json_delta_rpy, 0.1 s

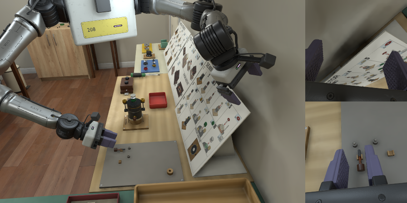R 458 -108 868, 30 83 -47, 94 -34 0, 28. L 701 254 1131, 11 60 -79, 21 -79 -57, 94. Base. Camera 1088 -167 1415, -79 30 -53, 38 92 -5

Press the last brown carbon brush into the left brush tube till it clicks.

{}
